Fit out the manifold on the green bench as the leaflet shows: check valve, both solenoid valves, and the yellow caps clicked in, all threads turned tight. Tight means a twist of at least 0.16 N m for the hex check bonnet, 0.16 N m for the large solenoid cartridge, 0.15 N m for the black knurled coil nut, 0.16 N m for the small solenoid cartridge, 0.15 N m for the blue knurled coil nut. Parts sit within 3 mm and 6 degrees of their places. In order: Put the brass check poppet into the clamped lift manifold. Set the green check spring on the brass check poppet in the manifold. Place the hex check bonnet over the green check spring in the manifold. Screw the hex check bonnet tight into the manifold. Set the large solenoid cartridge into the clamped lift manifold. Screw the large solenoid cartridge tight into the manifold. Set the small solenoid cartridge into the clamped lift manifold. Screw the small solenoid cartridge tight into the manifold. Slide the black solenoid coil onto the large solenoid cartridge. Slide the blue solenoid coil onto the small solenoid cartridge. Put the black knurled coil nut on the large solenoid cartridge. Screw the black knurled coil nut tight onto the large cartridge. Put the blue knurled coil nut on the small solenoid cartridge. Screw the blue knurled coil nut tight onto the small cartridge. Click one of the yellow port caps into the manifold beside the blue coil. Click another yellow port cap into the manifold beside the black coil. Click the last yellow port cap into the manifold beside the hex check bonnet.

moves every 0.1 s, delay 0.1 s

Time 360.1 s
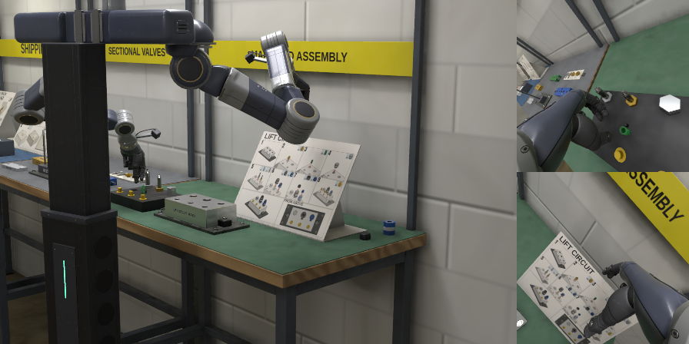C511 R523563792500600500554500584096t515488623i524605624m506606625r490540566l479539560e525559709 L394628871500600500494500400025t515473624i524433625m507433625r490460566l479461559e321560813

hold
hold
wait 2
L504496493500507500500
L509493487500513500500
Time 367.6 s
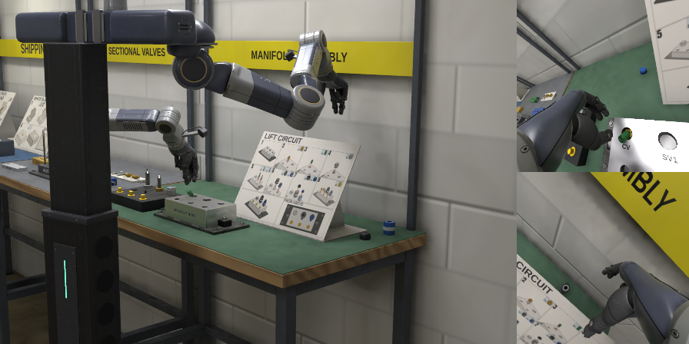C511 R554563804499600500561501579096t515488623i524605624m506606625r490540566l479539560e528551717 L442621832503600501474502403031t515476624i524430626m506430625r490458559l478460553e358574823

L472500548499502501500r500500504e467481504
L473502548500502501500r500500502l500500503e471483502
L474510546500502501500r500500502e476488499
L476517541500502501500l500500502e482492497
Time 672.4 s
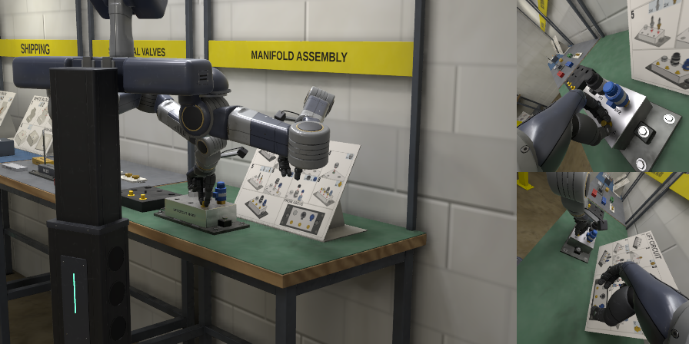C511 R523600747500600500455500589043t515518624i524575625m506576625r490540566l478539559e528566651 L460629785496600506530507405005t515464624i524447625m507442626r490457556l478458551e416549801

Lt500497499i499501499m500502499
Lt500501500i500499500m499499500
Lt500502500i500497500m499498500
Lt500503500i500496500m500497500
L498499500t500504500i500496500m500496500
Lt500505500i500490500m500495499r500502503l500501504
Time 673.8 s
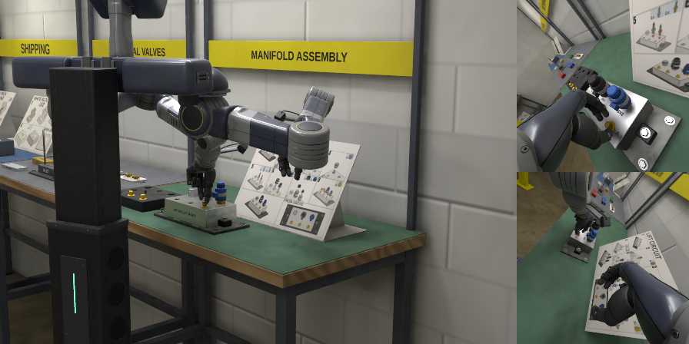C511 R523600747500600500455500589043t515518624i524575625m506576625r490540566l478539559e528566651 L460624785496600506530507405021t515471624i524435625m506435625r490460563l478460558e415546802

L474472525500490499500r500500502e472462507
L463487537499486498500r500500502e461480515
L457496543499484499500t500501500l500501501e455491518
L456499544499483499500e455494515
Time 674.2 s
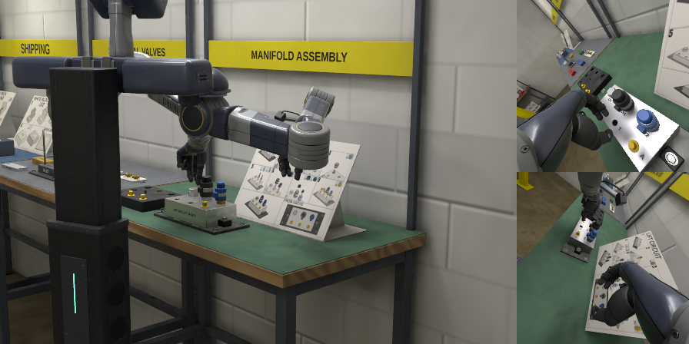C511 R523600746500600500455500589043t515518624i524575625m506576625r490540566l478539559e528566651 L450613796497600506543506410025t515473624i524433625m506433625r490460565l479460559e404531805

L457500544499483499500e456494511
L457499544500484499500e456495508
L456499544500484499500e457497505
L456500544500483499500e460498503
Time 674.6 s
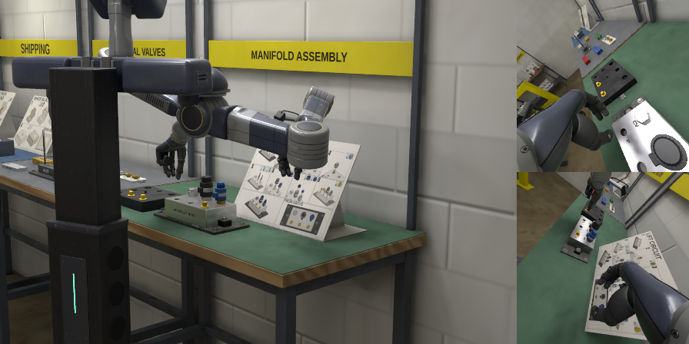C511 R523600747500600500455500589043t515518624i524575625m506576625r490540566l478539559e528566651 L431613815498600503565504424025t515473624i524433625m506433625r490460566l478461560e383528810

L456500544500483499500e463500501
L457503544499484499500e464510502
L457514544499483499500e468522504
L457526544499483499500e476527505
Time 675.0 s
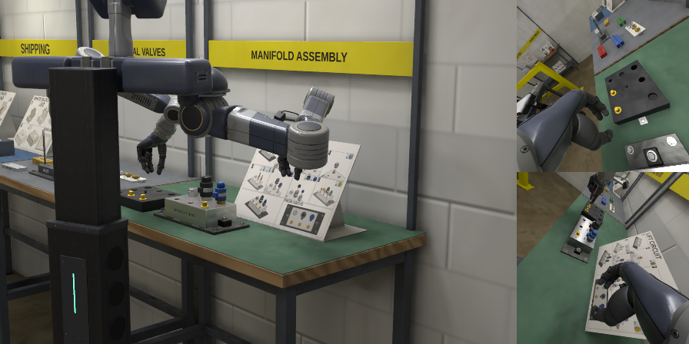C511 R523600747500600500455500589043t515518624i524575625m506576625r490540566l478539559e528566650 L412613835499600502582502442025t515473624i524433625m506433625r490460566l478461560e366529811

L457533543500484499500e483526504
L460534540500485500500e491526504
L471526529500489500500e496521503
L483515516500493500500
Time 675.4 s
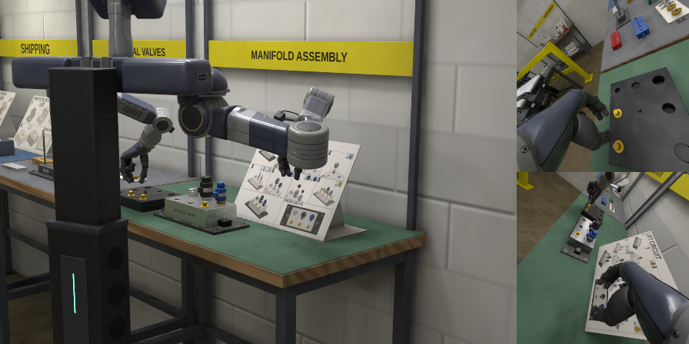C511 R523600747500600500455500589043t515518624i524575625m506576625r490540566l478539559e528566651 L394627853500600499593500464025t515473624i524433625m506433625r490460566l478461560e358541812

L493506506
L498501501
hold
hold
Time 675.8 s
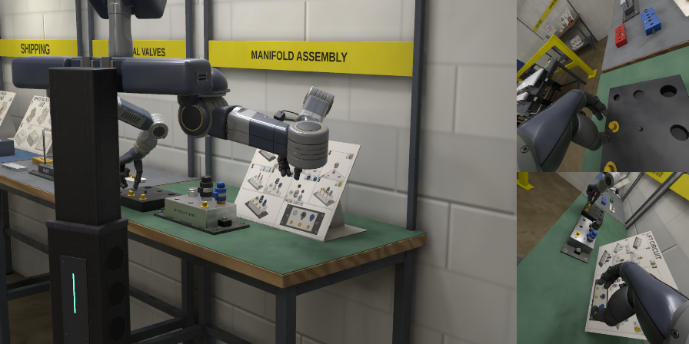C511 R523600747500600500455500589043t515518624i524575625m506576625r490540566l478539559e528566650 L389631858500600499595500470025t515473624i524433625m506433625r490460566l478461560e357544813

hold
L499500499
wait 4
L500500499
hold
L500499499
L500499499
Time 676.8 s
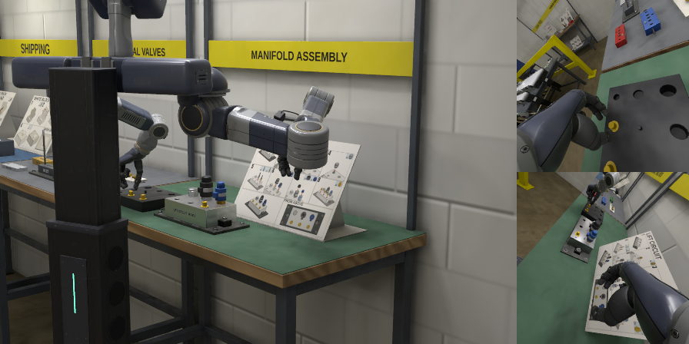C511 R523600747500600500455500589043t515518624i524575625m506576625r490540566l478539559e528566650 L389631858500600499595500470025t515473624i524433625m506433625r490460566l478461560e357544813

hold
hold
L500505500501500499500
L502510501t500496500i500503500m500504500
L501512501t500495500i500504500
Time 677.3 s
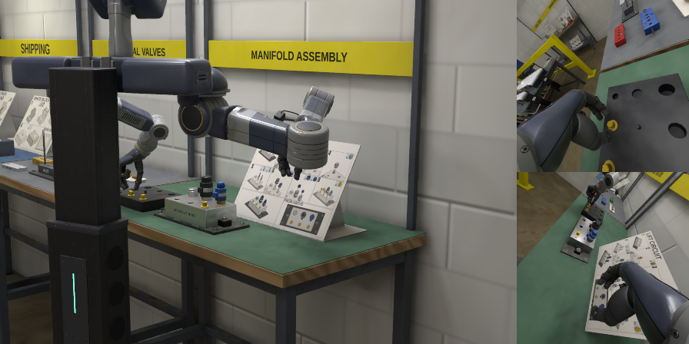C511 R523600747500600500455500589043t515518624i524575625m506576625r490540566l478539559e528566650 L390632858500600500595500470025t515473624i524433625m506433625r490460566l478461560e357545813

L500510500m500505500
L499506499t500496500i500504500m500505500
Lt500496500i500504500m500505500
Lt500496500i500504500m500505500
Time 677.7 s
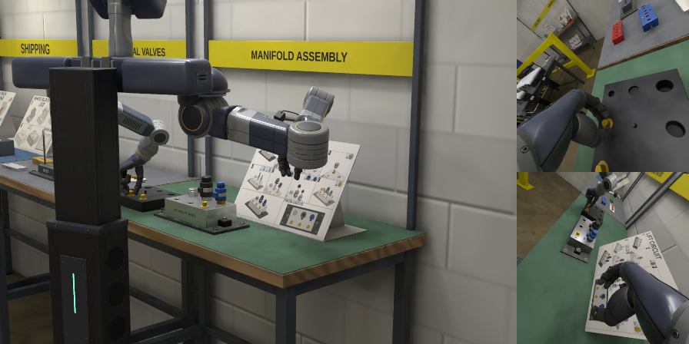C511 R523600747500600500455500589043t515518624i524575625m506576625r490540566l478539559e528566650 L390636858500600500595500470014t515468624i524438625m506439625r490460566l478461560e358548813

Lt500496500i500504500m500505500
Lt500496500i500504500m500505500
Lt500501500i500504500m500500499
L500499499i500505500m500499499
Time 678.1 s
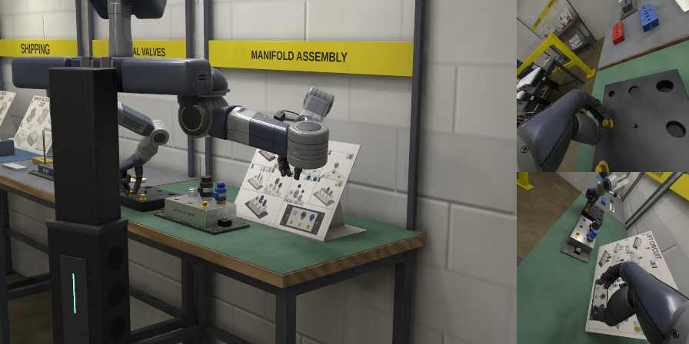C511 R523600747500600500455500589043t515518624i524575625m506576625r490540566l478539559e528566650 L390636858500600500595500470008t515466625i524442625m506443626r490460566l478461560e358548813

L500492499t500494498i500501499m500503498
L500483499500501500500t501487496i499502498m500506498r500500498l501499498e500489499
L502470496500502500500t501488497i499501499m500506499r500500497e498479497
L507462490500503500500i499503499l501500497e496475495
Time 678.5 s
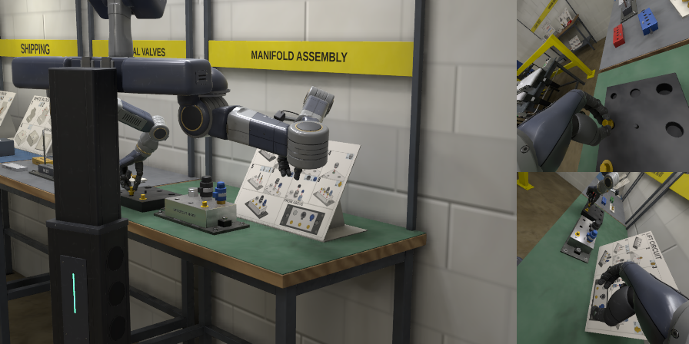C511 R523600747500600500455500589043t515518624i524575625m506576625r490540566l478539559e528566650 L391631858500600500595500469006t515464624i524443625m507443625r490460565l479461559e358545813

L519469477500507500500i499505498m499507497r500500497l501500497e502478496
L531483465500512500500t500490497i499506498r500500497
L538493459500515500500t500488496m499508496l500500498
L540498457500515500500t501486495i499506498r500500497l500500498e521498503
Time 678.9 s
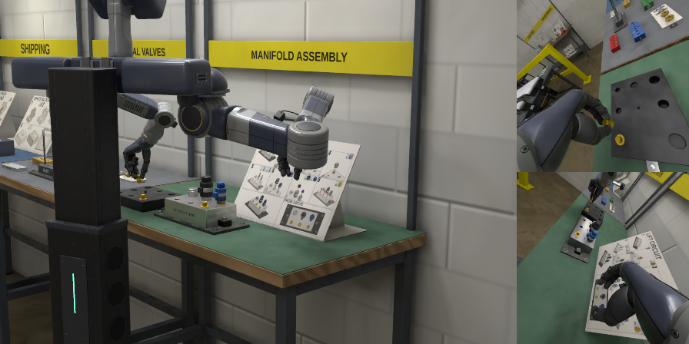C511 R523600747500600500455500589043t515518624i524575625m506576625r490540566l478539559e528566650 L401620847500600501590500457005t516464624i524443625m506444625r490460561l479460555e358536811

L540500457500515500500t500488496i499505498m500507497l500500498e526498503
L540500456500516500500t500491497m500506497r500499497l500499498e531498502
L539500456499516500500l500499498e534502501
L539500456499516500500i499504499r500499498e536504500
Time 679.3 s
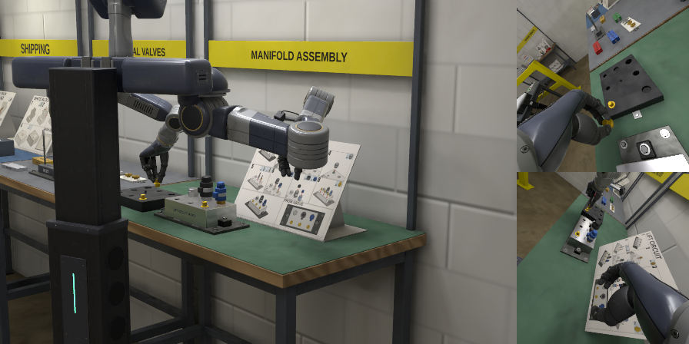C511 R523600747500600500455500589043t515518624i524575625m506576625r490540566l478539559e528566651 L419620828500600501577501436005t516464624i524443625m506444625r490460558l479460553e369535813

L540501456500516500500t500489497r500499499l500499499e538506499
L540503456500516500500e541507497
L538505457499515500500e542509494
L535507460499514499500r499499499l500499499e540509491
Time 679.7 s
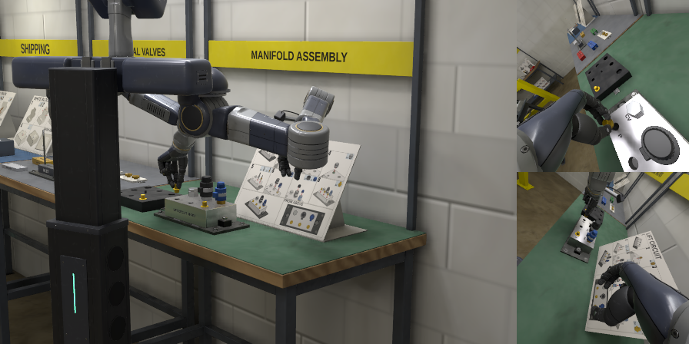C511 R523600747500600500455500589043t515518624i524575625m506576625r490540566l478539559e528566651 L437621810500600501559501420005t516464624i524443625m506444625r490459557l478459552e386537812

L525506471500510499500
L514503483500506500500
L505501493i499505498m500507497r500499499
L500500498500501499500
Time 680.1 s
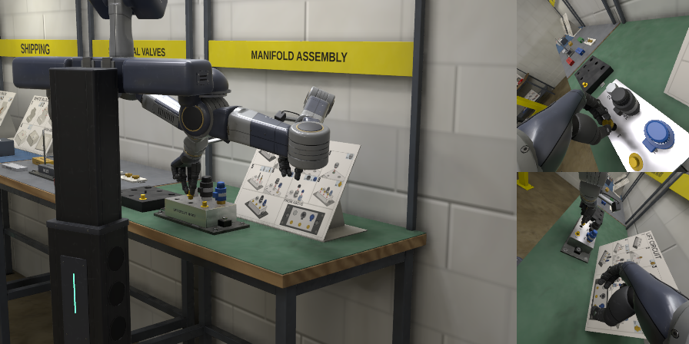C511 R523600746500600500455500589043t515518624i524575625m506576625r490540566l478539559e528566651 L447623799500600501548501412005t516464624i524443625m506444625r490458556l478458551e399540809

Lr500499500
hold
hold
hold
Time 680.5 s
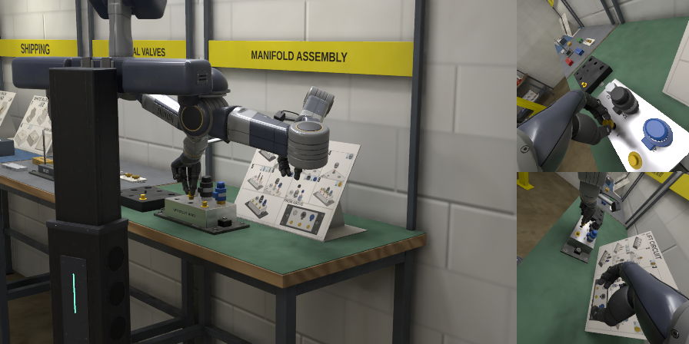C511 R523600747500600500455500589043t515518624i524575625m506576625r490540566l478539559e528566651 L447623799500600501548500412005t516464625i524443625m507444625r490457556l478458551e400541809

hold
hold
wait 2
L498500500498500503500
L498500500496500506500
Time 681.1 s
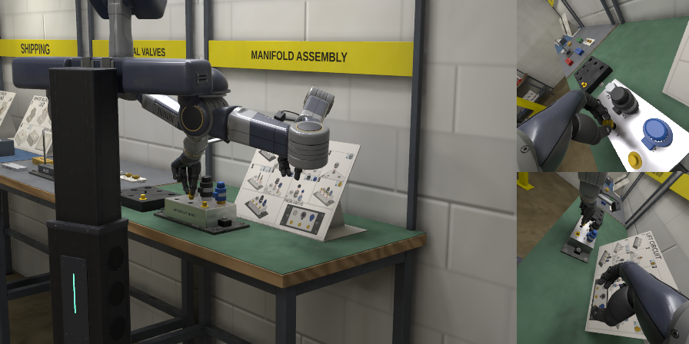C511 R523600747500600500455500589043t515518624i524575625m506576625r490540566l478539559e528566651 L447623799500600500548500412005t516464625i524443625m507444625r490457556l478458551e400541809

L498503500497500505500
L498506500499500503500
L498509500
L498511500
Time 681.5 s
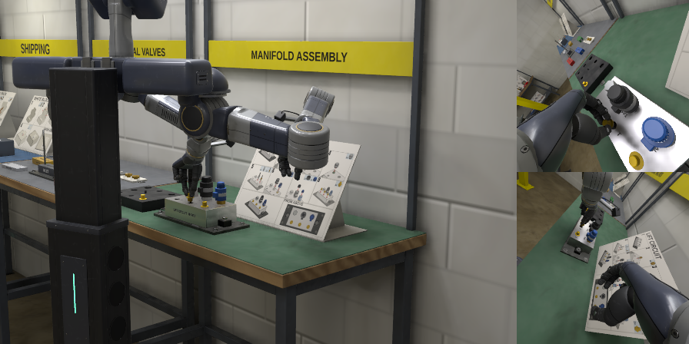C511 R523600747500600500455500589043t515518624i524575625m506576625r490540566l478539559e528566651 L447625799493600497548500412005t516464625i524443625m507444625r490457556l478458551e401542809

L499512499
L498514499t500487496m499508497
L497515499t500484495i498505499m499507498e504506499
L497515499
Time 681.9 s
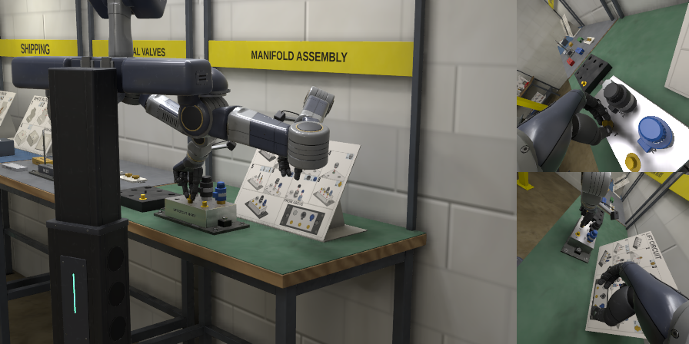C511 R523600746500600500455500589043t515518624i524575625m506576625r490540566l478539559e528566651 L447627799493600498548502412006t516466625i524445624m506446623r490457556l478458551e402544809

hold
hold
L497504498
L498500498
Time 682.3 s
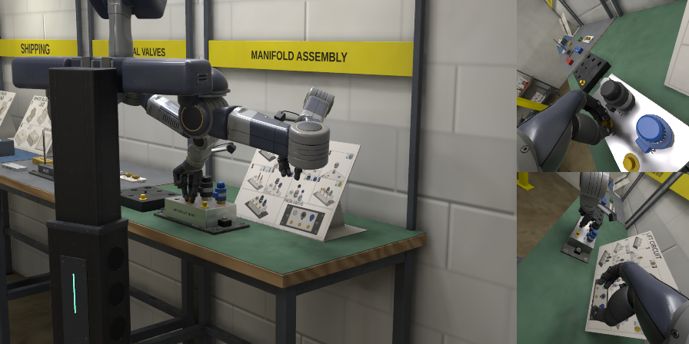C511 R523600747500600500455500589043t515518624i524575625m506576625r490540566l478539559e528566651 L447629799493600497548501412005t515465625i523445625m506446624r490457556l478458551e403545808

L498498499
L498496499
L498495499t501487496i499505498m500505498
R498499499 Lt500489496i499504498
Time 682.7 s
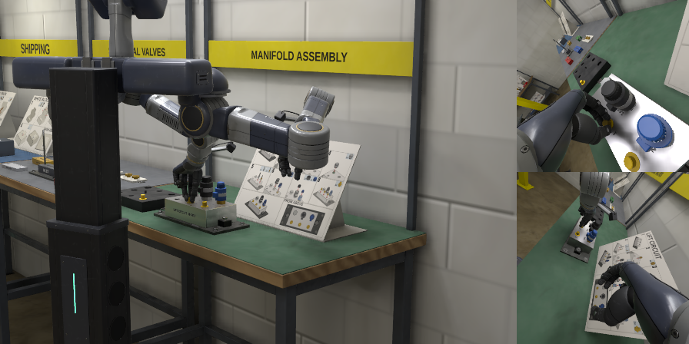C511 R523600747500600500455500589043t515518624i524575625m506576625r490540566l478539559e528566651 L447629799493600497548500412005t516465625i523443625m506446625r490457556l478458551e402544808

Lt500487496i499505498m500506497
Lt500486495i499506497m500507496
Lt500489496i499505498m500505497
Lt500496499i500502499m500502499
Lt500501500i500499500m500499500
Lt500502500i500498500m500498500
Lt500503500i500496500m500496500
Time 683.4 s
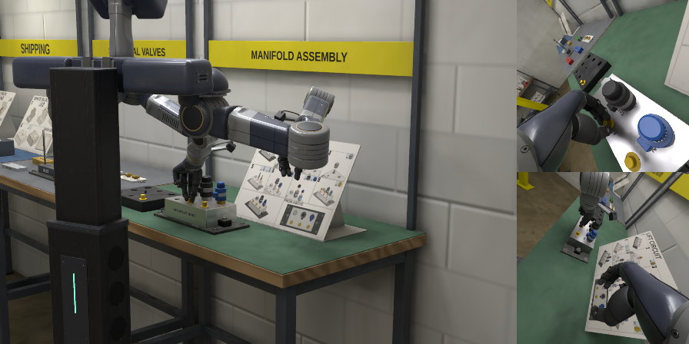C511 R523600747500600500455500589043t515518624i524575625m506576625r490540566l478539559e528566651 L447628799493600497548501412007t516466625i524442625m506445626r490457556l478458551e402544808

Lt500504500i500496500m499496500
Lt500505499i500493500m500492500r500502503l500502503
Li500496501r500503504l501503505
Lt499502500r500501505l500501503
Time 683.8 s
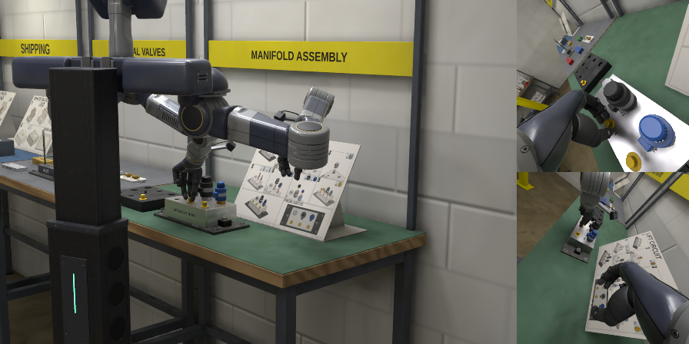C511 R523600747500600500455500589043t515518624i524575625m506576625r490540566l478539559e528566651 L447628799493600497548501412017t516470625i524437625m506439626r490457556l478458551e402544808

Lt499500500r500501503l501501505
L498499499r500500502
L498494499r500500502l501501504
L498488500i500500499r500500502
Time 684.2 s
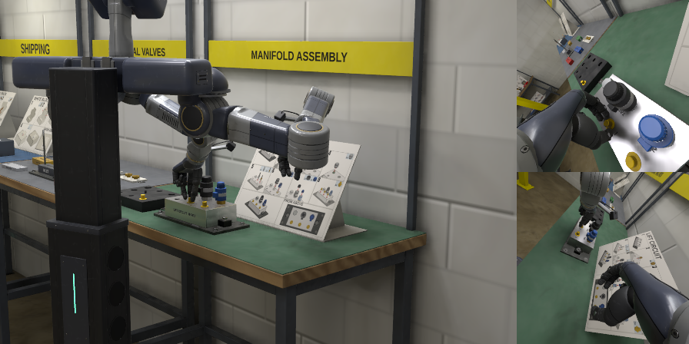C511 R523600747500600500455500589043t515518624i524575625m506576625r490540566l478539559e528566651 L447628799493600497548500412021t515472624i524435626m506435626r490460562l478461557e402544808

L497485502500499500500r500500502
L492485506500497500500t500502500i500498500m500498500r500500502
L481490518501491499500r500500502e481490505
L470496529501485499500i500498500r500500502e471491508
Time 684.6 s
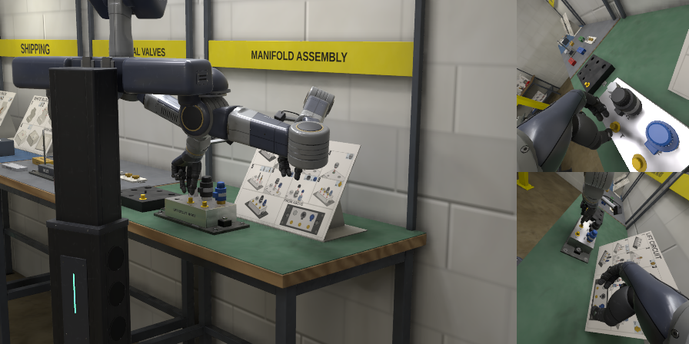C511 R523600747500600500455500589043t515518624i524575625m506576625r490540566l478539559e528566651 L446622800493600497550501413022t515472624i524435625m506435626r490460564l479461559e399541809

L463499536501482499500
L460500539502480499500
L459500540502480499500e465497505
L460500540502480499500
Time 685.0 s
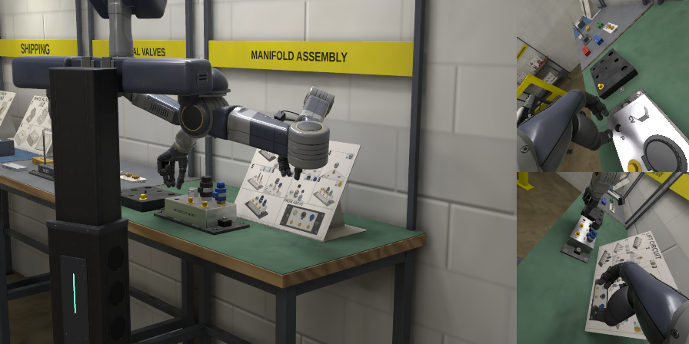C511 R523600747500600500455500589043t515518624i524575625m506576625r490540566l478539559e528566651 L431621815496600497571501429025t515473624i524433625m506433626r490460566l479461559e385539813

L460500540502479499500
L460504539501480499500e471503501
L461514538501481499500e477508501
L464523535502482499500e484516502
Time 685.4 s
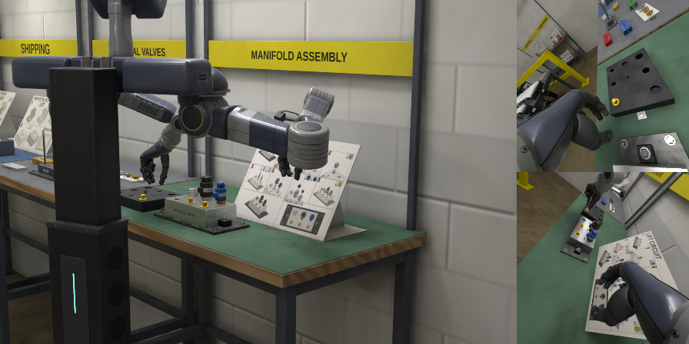C511 R523600747500600500455500589043t515518624i524575625m506576625r490540566l478539559e528566651 L414622832498600498589501454025t515473624i524433625m506433626r490460566l479461559e370538813

L474521525502487499500e490517502
L484514514501492499500e495510501
L493506505
hold
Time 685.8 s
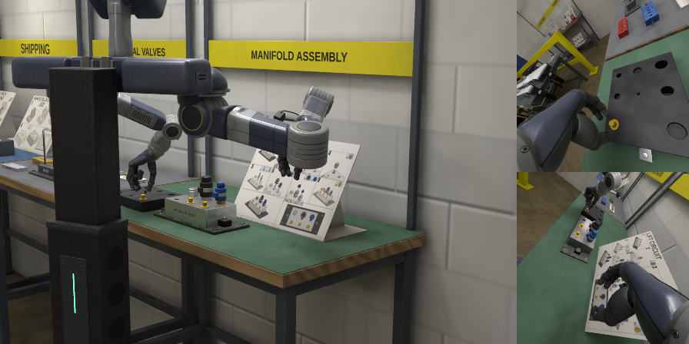C511 R523600747500600500455500589043t515518624i524575625m506576625r490540566l478539559e528566651 L403630844500600499596500473025t515473624i524433625m506433626r490460566l479461559e364544814

hold
hold
L499500500
hold
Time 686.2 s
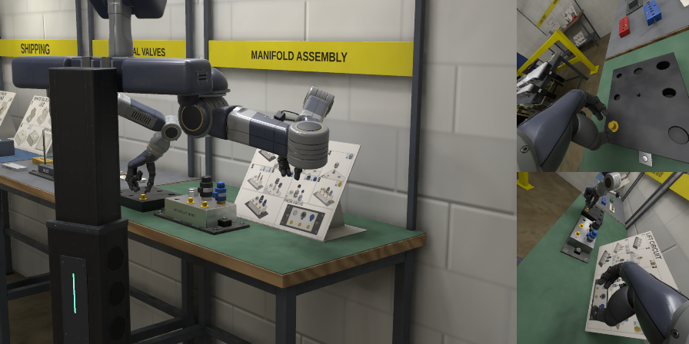C511 R523600747500600500455500589043t515518624i524575625m506576625r490540566l478539559e528566651 L402631844500600500596500474025t515473624i524433625m506433626r490460566l479461559e364544814

hold
hold
L500502499
L501504500
L501509500
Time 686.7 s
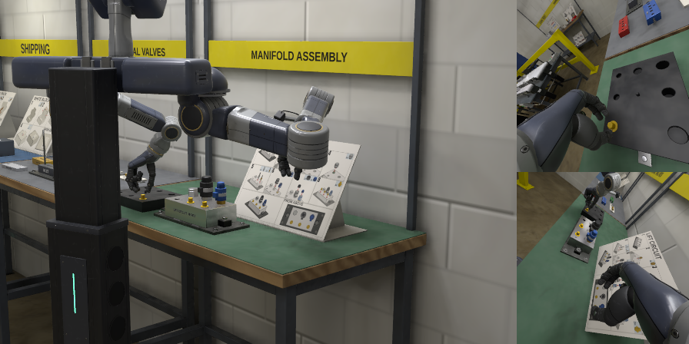C511 R523600747500600500455500589043t515518624i524575625m506576625r490540566l478539559e528566651 L402631844500600500596500474025t515473624i524433625m506433626r490460566l479461559e364544814

L500513500t500496500i500504500m500505500
L499511499t500495500
L499506499t500495500i500504500m500506500
Lt500496500i500505500m500506500
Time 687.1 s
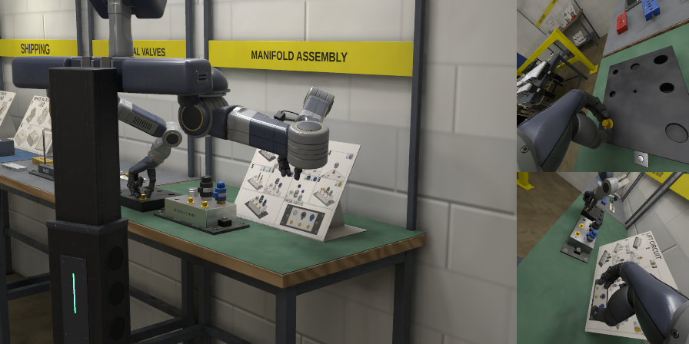C511 R523600747500600500455500589043t515518624i524575625m506576625r490540566l478539559e528566651 L403636845500600500596500474018t515470624i524436625m506437626r490460566l479461559e366548814

Lt500496500m500506500
Lt500496500i500505500m500506500
Lt500496500i500505500m500506499
Lt500501500i500505500m500501499
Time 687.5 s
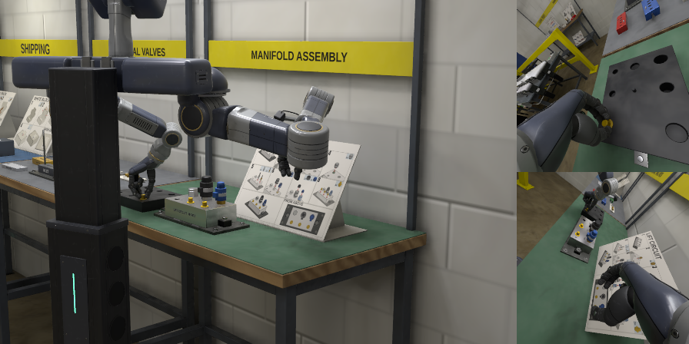C511 R523600747500600500455500589043t515518624i524575625m506576625r490540566l478539559e528566651 L403636845500600500596500474009t515466625i524441625m506443626r490460566l479461559e366548814

Li500505500
L499499499t500497499i500501500m500502499
L499492499t500490498i499502499m500505499r500500499
L500482499t501486496i499503498m500507498r500500497l500500497
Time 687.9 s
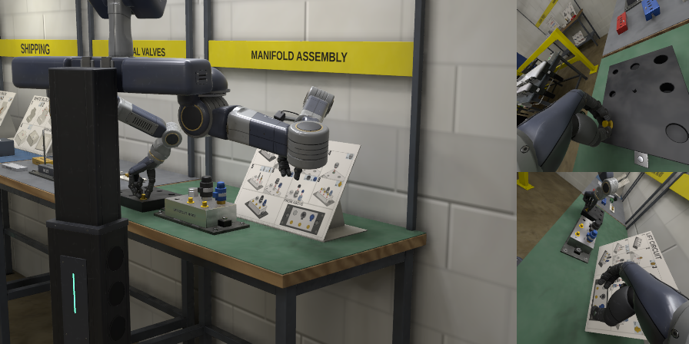C511 R523600747500600500455500589043t515518624i524575625m506576625r490540566l478539559e528566651 L403636845500600500596500474008t515467625i524445626m506444626r490460566l479461559e366548814

L504469495500502500500i499504498l501500497e498479497
L509461488500506500500i499506498r500500497
L521469476500512500500m499507496r500500497l501499497
L533484465500518500500m499508496e518489499
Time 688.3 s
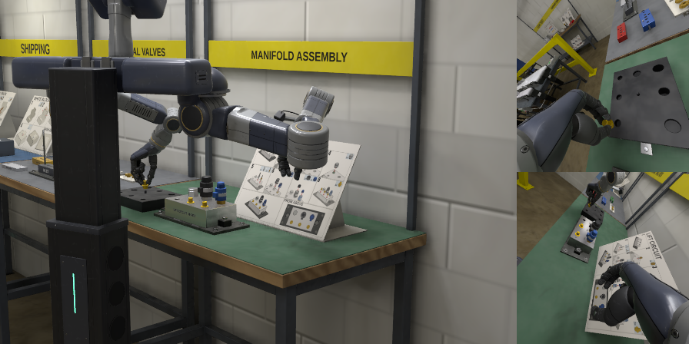C511 R523600747500600500455500589043t515518624i524575625m506576625r490540566l478539559e528566651 L406622841500600500595500467005t515464624i524444625m507444626r490460562l479461556e365540813

L541495458500522500500t501488496r500500497e527494500
L543499456500524500500t501487496i498506498r500499497l500500498e532499500
L542502456500523500500t501489497i498505498m500506497l500500498e536502499
L538504459500522500500r500499497l500500498e535504498
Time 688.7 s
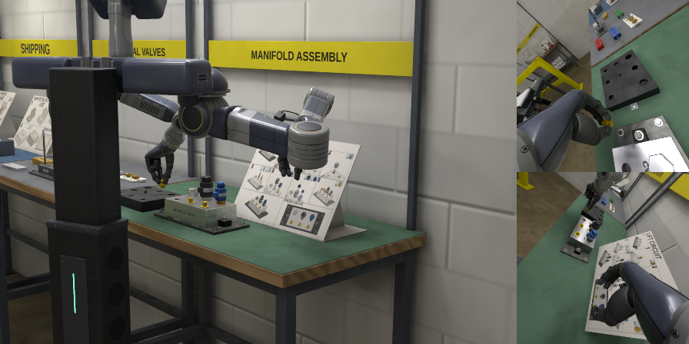C511 R523600747500600500455500589043t515518624i524575625m506576625r490540566l478539559e528566651 L424620823500600501578501438005t515465624i524444626m506445626r490459559l479460553e375537813

L527507470499516500500l500499498e527506498
L516507482499509500500r500499498
L506505492500504499500
hold
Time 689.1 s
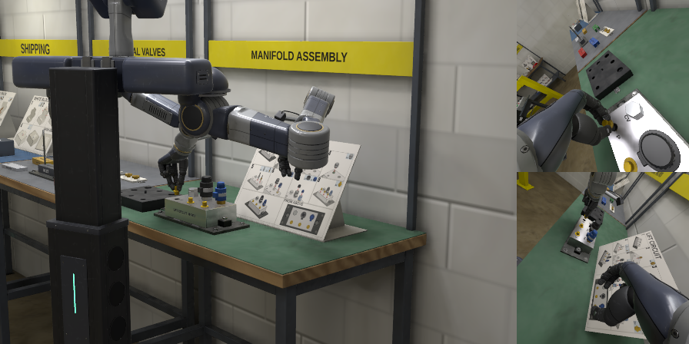C511 R523600747500600500455500589043t515518624i524575625m506576625r490540566l478539559e528566651 L435623812499600500564501423005t515465625i523444625m506445626r490458556l478459551e387539812

hold
L498499500499500500500
hold
hold
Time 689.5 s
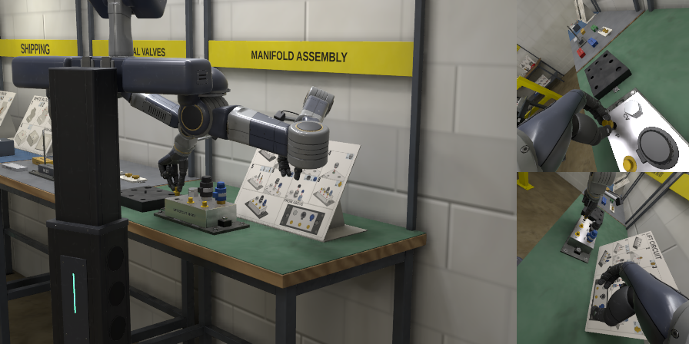C511 R523600747500600500455500589043t515518624i524575625m506576625r490540566l478539559e528566651 L435623812500600500564500423005t515465625i523444625m506444626r490458556l478459551e387539812

hold
hold
L498500500
hold
L498500500
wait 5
Lt500489496r499499499l500499500
hold
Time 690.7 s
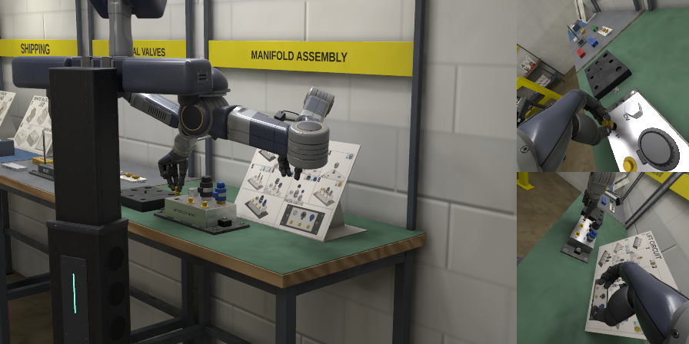C511 R523600747500600500455500589043t515518624i524575625m506576625r490540566l478539559e528566651 L435623812500600500564500423005t515465625i523444625m506444626r490458556l478459551e387539812

L499500499501500500500
L499501499501500502500
L499503499502500504500
L499507499
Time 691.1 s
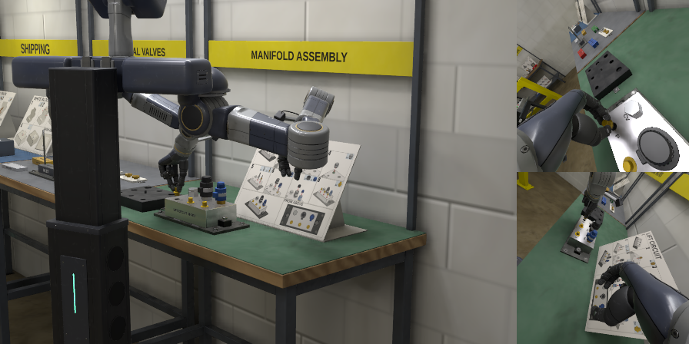C511 R523600747500600500455500589043t515518624i524575625m506576625r490540566l478539559e528566651 L435624812498600501564502423005t515465624i523444625m506444626r490457556l478458551e388539812

L499511499
L498513500
L498513500500500500500
L499509499
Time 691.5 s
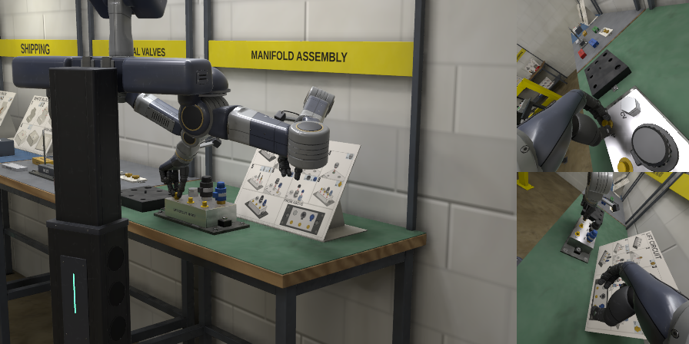C511 R523600747500600500455500589043t515518624i524575625m506576625r490540566l478539559e528566651 L435629812496600502564504423005t515465624i523444625m506445626r490457556l478458551e390542812

L499507499
Lt500487496i499505498m499507497
Lt501485496i499506498
L499504499
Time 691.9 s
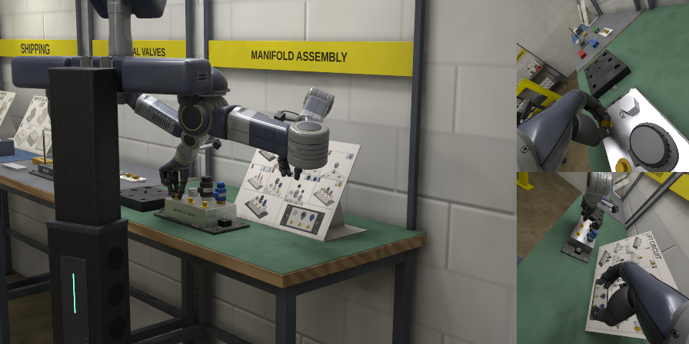C511 R523600746500600500455500589043t515518624i524575625m506576625r490540566l478539559e528566651 L435629812496600503564505423005t515465624i523445625m506445625r490457556l478458551e391544812

L498501499e501497499
L498498499t501485495m500508497
L498495499
Lt500488496i499506498m500507497
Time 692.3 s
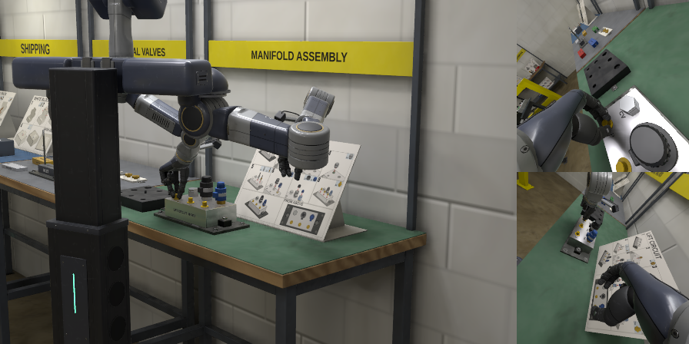C511 R523600747500600500455500589043t515518624i524575625m506576625r490540566l478539559e528566651 L435629812496600502564504423005t515465624i524444625m506444626r490457556l478458551e391543812

Lt501486496m500508496
Lt501485495i499507497
hold
Lt500488496i498505498m499507497
Lt500495499i499502500m499503499
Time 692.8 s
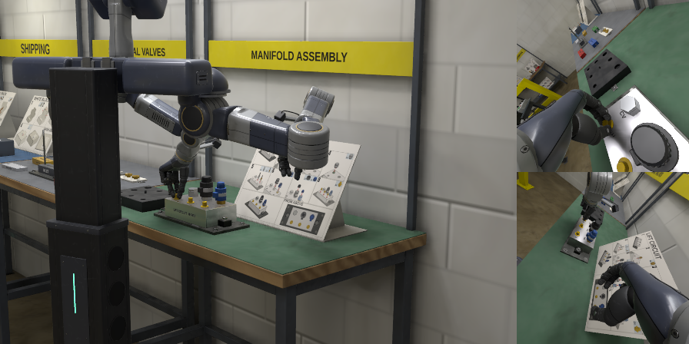C511 R523600747500600500455500589043t515518624i524575625m506576625r490540566l478539559e528566650 L435629812496600502564504423005t515465625i524445625m507444626r490457556l478458551e391542812

Lt500501500i500499500m500499500
Lt500502500i500498500m500498500
Lt500503500i500497500m500497500
Lt500504500i500496500m500496500
Lt500506500i500493500m500492499r500501502l500501501
